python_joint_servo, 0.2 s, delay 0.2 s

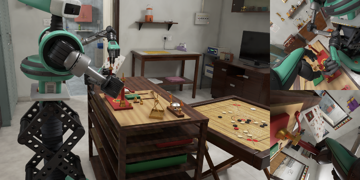R joints 59 3 -101 104 -38 -67 3, 396 220 169, 100 2 -1, -2 100 0, 0, tips 15 44 123, 24 52 124, 6 50 124, -10 43 56, -22 42 51. L joints 52 67 -31 111 117 -92 -54, 379 226 267, -1 -5 -100, 11 99 -5, 41, tips 15 -19 124, 23 -74 125, 7 -75 125, -10 -40 66, -21 -39 60. Torso joints 302. Base. Camera -61 -1365 563, 35 89 -29, 94 -35 3
right.servo_j([1.021, 0.061, -1.766, 1.816, -0.666, -1.172, 0.048])
right.gripper.move(0.000)
right.move_thumb(0.015, 0.044, 0.123)
right.move_index(0.024, 0.052, 0.124)
right.move_middle(0.006, 0.050, 0.124)
right.move_ring(-0.010, 0.043, 0.056)
right.move_little(-0.022, 0.042, 0.051)
left.servo_j([0.912, 1.173, -0.534, 1.943, 2.046, -1.604, -0.942])
left.gripper.move(0.041)
left.move_thumb(0.015, -0.019, 0.124)
left.move_index(0.023, -0.074, 0.125)
left.move_middle(0.007, -0.075, 0.125)
left.move_ring(-0.010, -0.040, 0.066)
left.move_little(-0.021, -0.039, 0.060)
torso.move(0.302)
base.move(0.000, 0.000, 0.000)

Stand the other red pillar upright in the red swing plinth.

right.move_thumb(0.014, 0.057, 0.118)
right.move_index(0.023, 0.047, 0.123)
right.move_middle(0.006, 0.045, 0.121)
right.move_ring(-0.010, 0.044, 0.056)
right.move_little(-0.021, 0.041, 0.052)
left.servo_j([0.811, 1.216, -0.531, 1.974, 2.034, -1.515, -1.002])
left.move_thumb(0.015, -0.018, 0.124)
left.move_middle(0.007, -0.074, 0.126)
